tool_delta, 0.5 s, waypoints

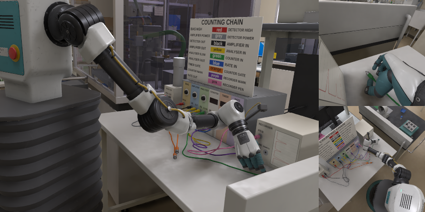R 361 434 808, 51 85 -12, -22 0 -98, 17, tips 17 24 106, 17 69 108, 6 44 74, -10 40 66, -21 39 59. Base. Camera 1266, 1 27 96, 100 -3 0

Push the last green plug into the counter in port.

R490509533500500500499t500500500i500500500m500500500r500500500l500500500 B500500500
